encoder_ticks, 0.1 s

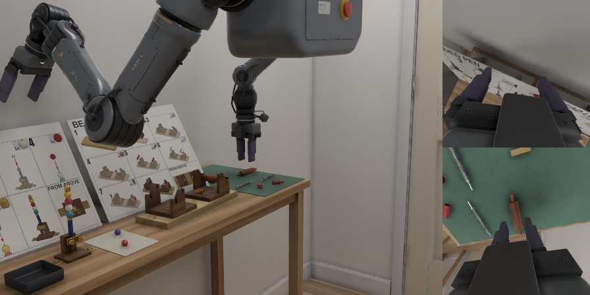R joints 78 57 -119 78 -51 1 26, 456 -459 63, 0 0 -100, 100 -4 0, 34. L joints 29 13 -11 104 6 -104 16, 614 291 344, 48 21 -85, 26 -96 -8, 94. Torso joints 625. Base. Camera -584 1007 464, 61 -77 -20, -79 -61 -2
2936,2692,699,2936,1466,2060,2343,34,2380,2200,1926,3236,2113,865,2231,94,625,0,0,2048

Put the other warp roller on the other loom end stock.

2931,2690,698,2930,1473,2059,2337,34,2380,2200,1926,3235,2113,865,2231,94,625,0,0,2048
